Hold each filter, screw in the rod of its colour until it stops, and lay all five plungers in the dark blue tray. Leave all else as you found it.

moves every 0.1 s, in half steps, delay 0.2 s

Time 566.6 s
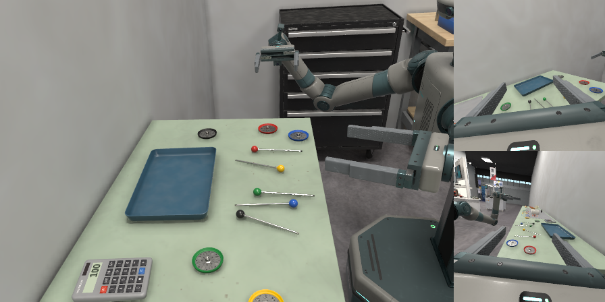C531 R534611565486507401401503515128e598671630 L546593398415507551552502586128e621671360

R501498501 L503498503
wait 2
R504500502e503500497 L503498500e501502504
Re504498499 Le501502507
Re507496499 Le501502510
Re507494499 Le501500510
Re509492497 Le503500511
Re510492496 Le505500514
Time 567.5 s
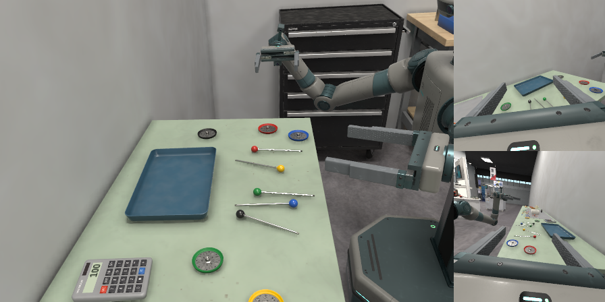C531 R534611565485507401401503515128e599670630 L546593398415507551552502586128e621671361

R501500501e510490496 Le505500517
Re511490495 L503500503e505500520
Re513488496 Le507500521
Re514486495 Le508498523
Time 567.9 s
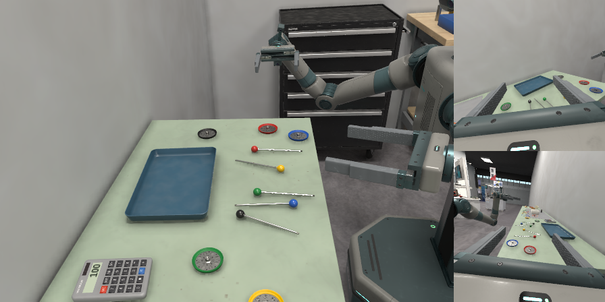C531 R534611565485507401401503515128e601669630 L546593398415507551552502586128e622671363

Re517484495 Le508498526
Re517482495 Le509496527
Re519480493 Le511496531
Re520478492 Le513494531
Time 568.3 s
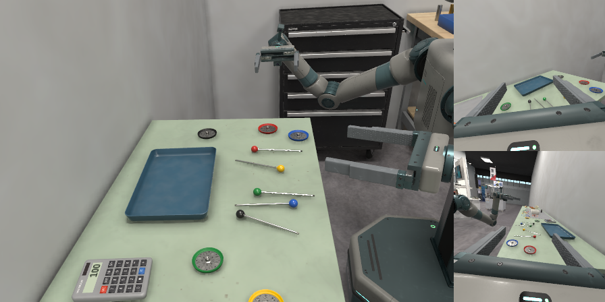C531 R534611565485507401401503515128e603667629 L546593398415507551552502586128e623671367

Re520476492 Le513492534
Re520476492 Le515492536
Re520474492 Le515490536
Re520474492 Le516490537
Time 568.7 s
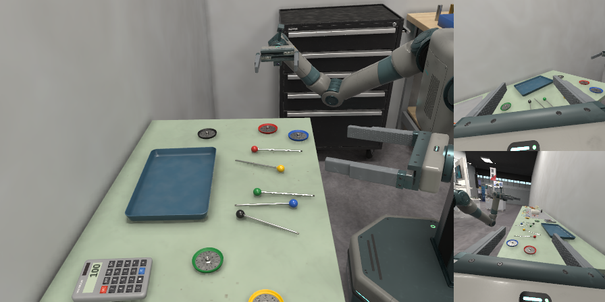C531 R534611565486507401401503515128e606663628 L546593398415507551552502586128e625670372

Re520472492 Le517488536
Re520472492 Le517486536
Re520472492 Le519486537
Re519470491 Le517484539
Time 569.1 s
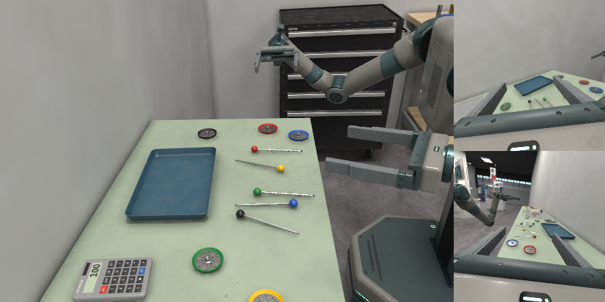C531 R534611565485507401401503515128e610659626 L546593398415507551552502586128e627668379

Re519470491 Le517482539
Re519470491 Le517480539
Re519468491 Le520480539
Re519466491 Le520478539
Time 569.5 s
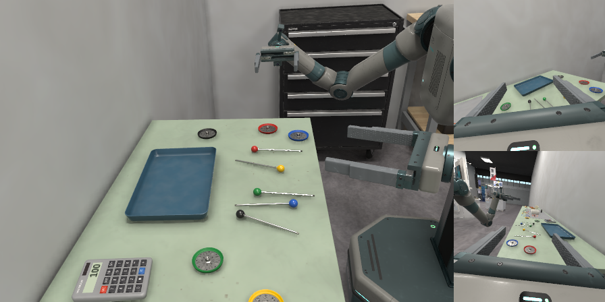C531 R534611565485507401401503515128e614654625 L546593398415507552552502586128e631666385

Re517466489 Le520476539
Re516466490 Le519476540
Re516466490 Le517474539
Re516464490 Le519472537
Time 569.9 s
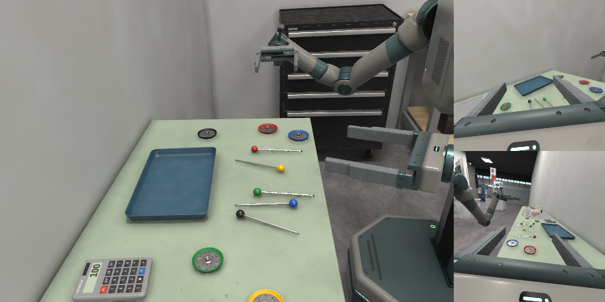C531 R534611565486507401401503515128e617649623 L546593398415507552552502586128e634662392

Re516464490 Le519470537
Re513462490 Le519470537
Re513462490 Le517468536
R503498500e513462490 Le517468536
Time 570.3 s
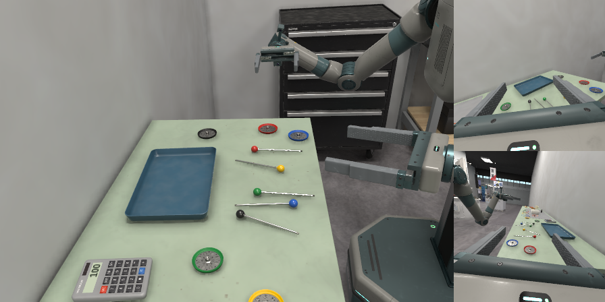C531 R534611565486507401401503515128e620643622 L546593398415507551552502586128e637658398

Re513462490 Le516466534
Re510460490 Le516466534
Re510462490 Le515466533
Re507466490 L503498500e512470527
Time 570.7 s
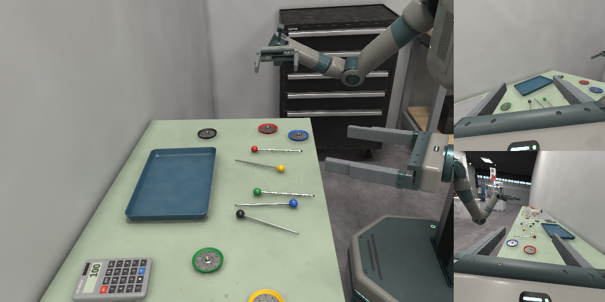C531 R534611565486507401401502515128e622637620 L546593398415507552552502586128e641653405

Re504470493 Le511474523
Re503474494 Le508476517
Re504476496 Le507480516
R503496500e502480496 L501496501e505482514
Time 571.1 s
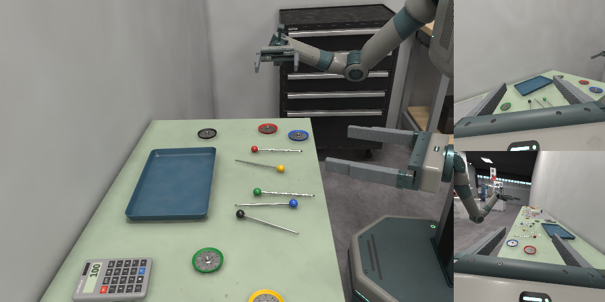C531 R534611565486507401401503515128e624631619 L546593398415507552552502586128e643648410

Re502484496 Le503484511
hold
R501496501e499488499 Le503490506
hold
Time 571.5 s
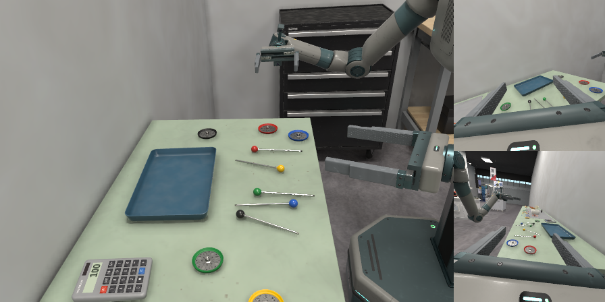C531 R534611565486507401401503515128e625628618 L546593398415507552552502586128e644645412

hold
hold
hold
R506506483504504499500 L496504504487500501500
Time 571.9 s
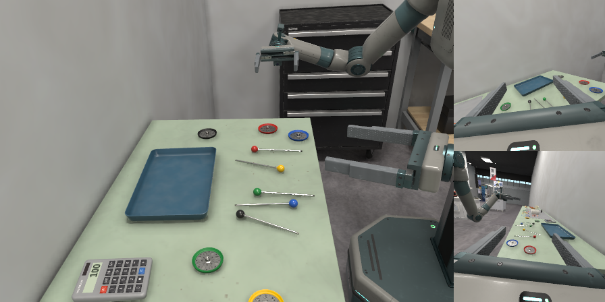C531 R534611565486507401401503515128e625627618 L546593398415507552552502586128e645643413

R511518462510510496460 L490514510470502503460
R520540428521520491500 L478532521442506506460
R527556400530530488500 L470544529419510508460e496488473
R533568381536536485500e580548465 L462554536405516507460e492482463
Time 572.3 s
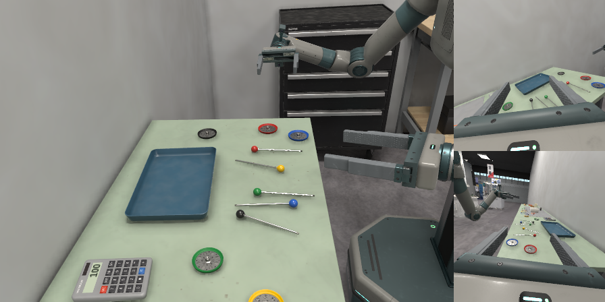C531 R535613562483511402402504518102e627628617 L545595399415511551552511585092e645643413

R536572372536540485500e573550452 L459558536399522507460e491478456
R536572372536540485500e561548436 L459560536398528506478e489472442
R536570372536542488500e550548419 L459560536399534505500e486466433
R534568376536542488500e541548395 L459558536401540503500e478458424
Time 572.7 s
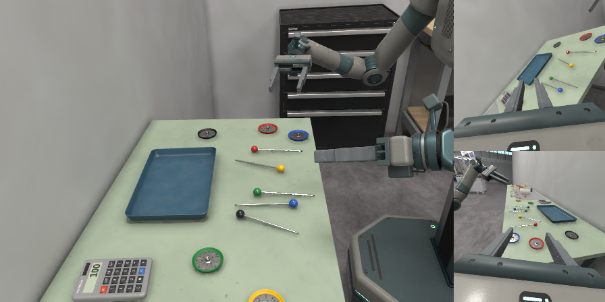C531 R540625542465533412408506539088e639635613 L538604405419534547558554561026e645641407

R534564382533542488500e534546376 L461558534404546500500e470450419
R528550405527534491500e527536383 L462558536407552498500e458440415
R522536433520526495500 L464556534410556495500e446432414
R512520466511514497500 L462556536414562494500e433424415
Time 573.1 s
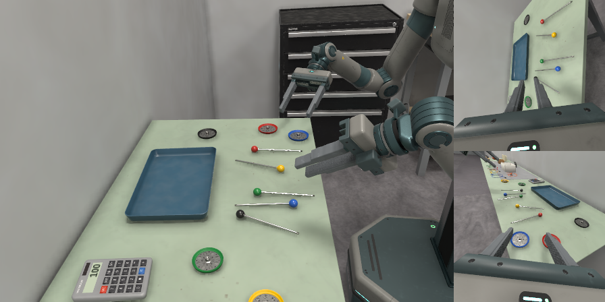C531 R546637521450552431420503560088e647644597 L531614411428558538565576507026e642634396

L462554536418566489500e420418422
R501502499501502499500 L465554536422570488500e406414433
R501498501 L465552536427574484500e394414449
L468552533430578481500e385420469
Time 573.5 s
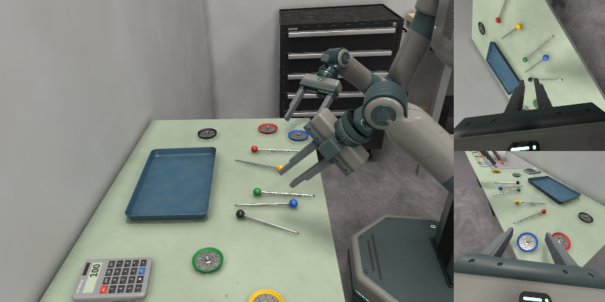C531 R547640514445557439426500567088e651647585 L524625417443578527559562448026e631622381

L467550532435580479500e379428491
L467550532440582474500e378442514
L469546532447580473500e382454530
L474536528460568475500e402456527
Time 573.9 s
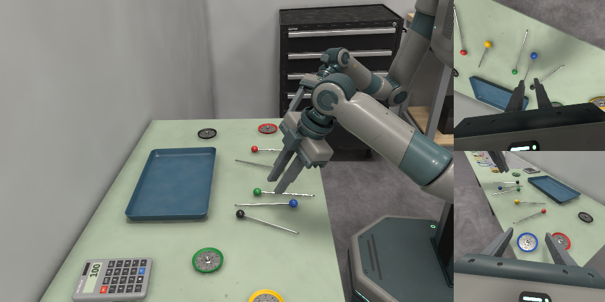C531 R547640514445557439426500567088e650647584 L518634422462592513531526408026e613609375

L481524521474550481500e427458517
L491510511486530488500e459468506
hold
hold
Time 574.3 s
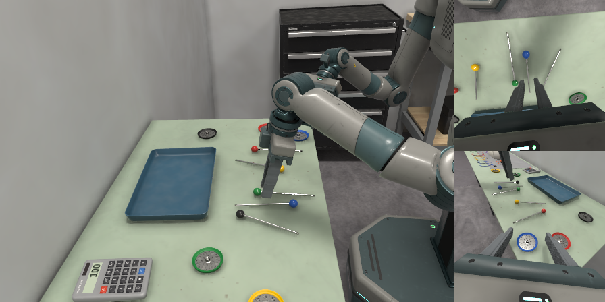C531 R547640514445557439426500567088e650647584 L513641426479598502496502400026e596601379

L501498501
hold
hold
hold
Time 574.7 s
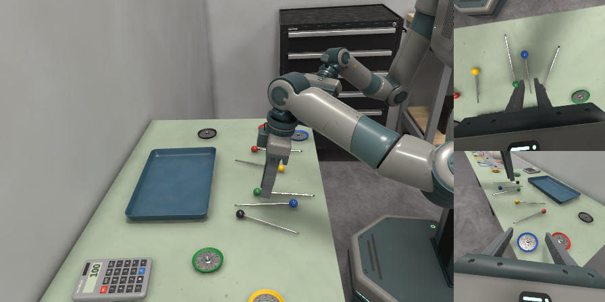C531 R547640514445557439426500567088e650647584 L513641427480598502492500400026e593599379

hold
R504496502 L506496503
L506494503
hold
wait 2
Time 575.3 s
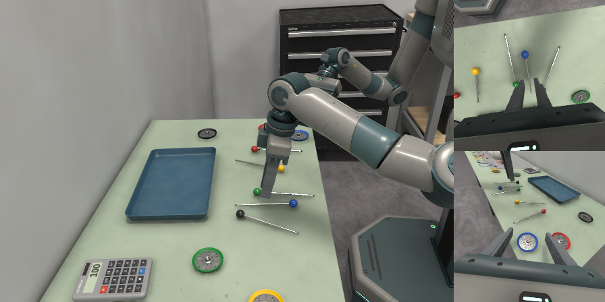C531 R548640514445557439426500567088e650647584 L513641427480598502492501400026e594599379

hold
R499512499 L500514503499500501500e499494496
R496526496 L498532504e500490492
R492544491 L497552506
R489550491500500500500 L497560506
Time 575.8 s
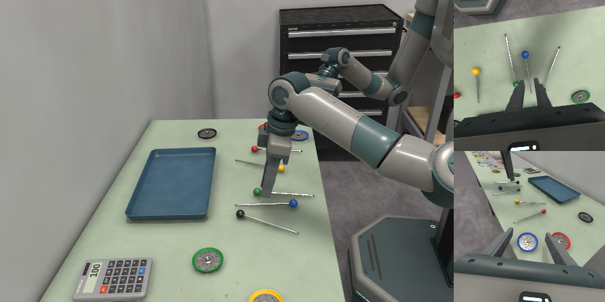C531 R547640514445557439426500567088e650647584 L513641427480598502492501400026e594599379

R493546493 L498554504
R497532497 L501538504
R503516500 L501518501
hold
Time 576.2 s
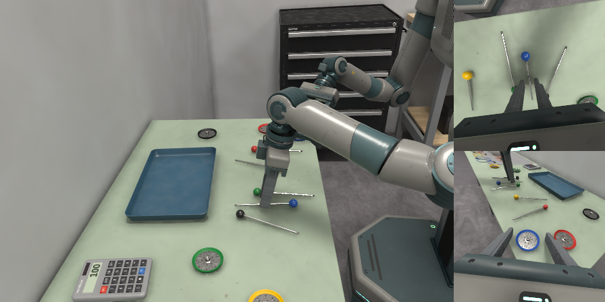C531 R546648512445558439426500567088e652647583 L512651428480598502492500400026e595599378

R501502501
hold
R499500501500500500460 L501508501500500500474
R500498500500500500460
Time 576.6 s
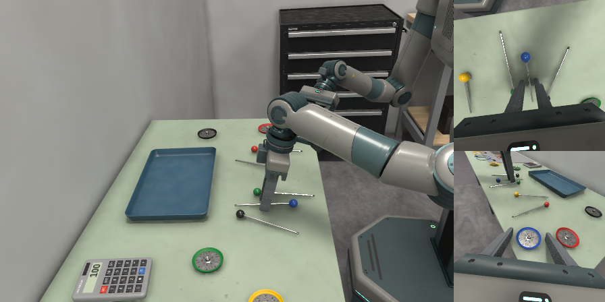C531 R546651512445557439426500567088e654648583 L512652428479598502492500400026e595600378

R500498500500500500460 L501508501
R500498500500500500490
R500498500500500500490
R501498501500500500490
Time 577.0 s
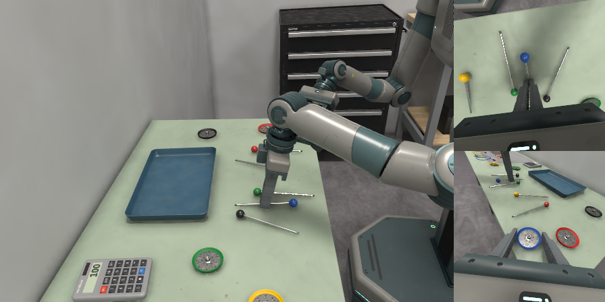C531 R546651512445558439426500567066e653648583 L512652428479598502492500400004e595600378

hold
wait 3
R500482500 L501488501
R500462500501498501500 L504464504501500501500
R496430493504492507500 L510432516510492504500
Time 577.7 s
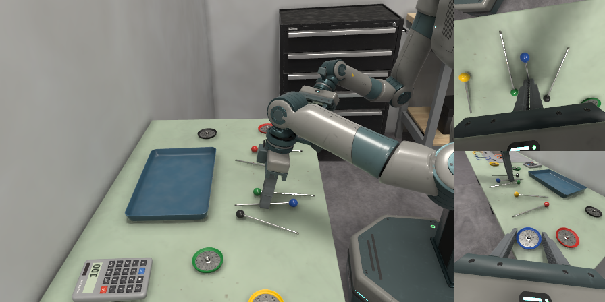C531 R546651512445558439426500567066e653648584 L512652428479598502492500400004e595600378

R493408484510484513500 L519406529521482508500e509486483
R484396466521466527500 L533408552541466511500e535504478
R473398448531448542500 L544422569556454513500e560522476
R465404434538434555500 L552436581569448512500e580536477
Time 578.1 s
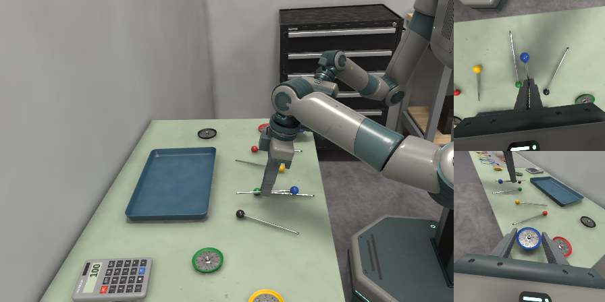C531 R544639511446557438422494563066e647646584 L514642430476597507498507400004e595597376

R465412431538432558500 L553438585576446508500e591548485
R472428441530442549500 L556438588579448502500e592560498
R480446458520456536500 L556436588581452498500e594570515
R491470479509474521500 L557436586582456494500e594580529
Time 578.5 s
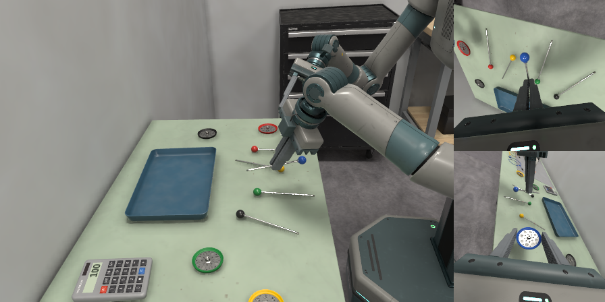C531 R539624500452556432413459528066e625638590 L522631443464587534525544414004e607602372

R496484493 L557434584584460489500e594588546
L559434582587464484500e592594562
L559432582587468481500e591594576
L557432581587474475500e587590586
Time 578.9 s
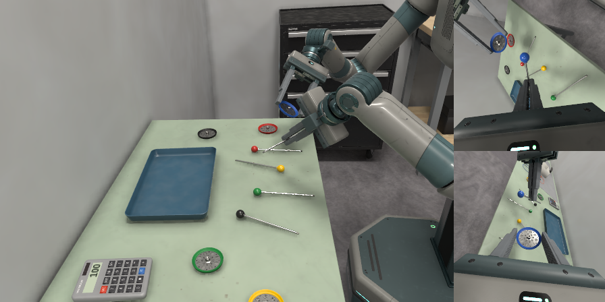C531 R536619496456555429416447511066e615631593 L531620458455566560546575452004e623614376

L559432579588478474500e585586598
L559430579588484471500e581580605
L560430578589490468500e579574612
L562428577587496467500
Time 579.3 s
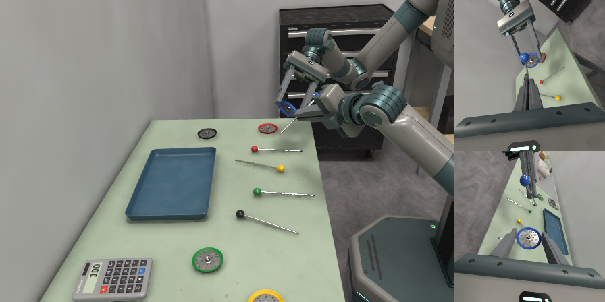C531 R536619496456554429416447511066e615631593 L540609471451536579561579501004e637629389

R503498500 L560432575586502468500
L546444575574506471500
L525462573561508478500
L500490564539508485500
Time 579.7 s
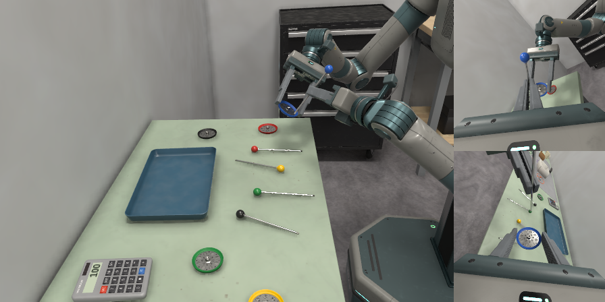C531 R536619496456554429416447512066e615631593 L550598483452503588574556538004e651641408

L482512550520504492500
L478522532
L484520515
R504498502501500501500 L494512506
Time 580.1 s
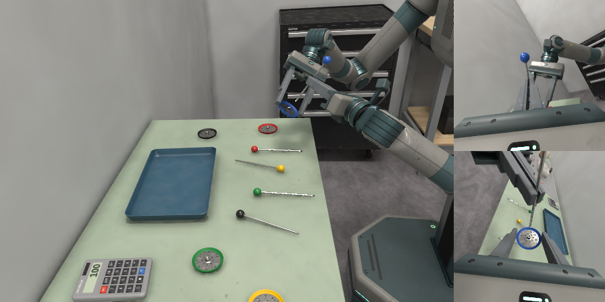C531 R536619496456555429416447512066e615631592 L550596494455487588579539546004e654646423

hold
hold
R501498501
hold
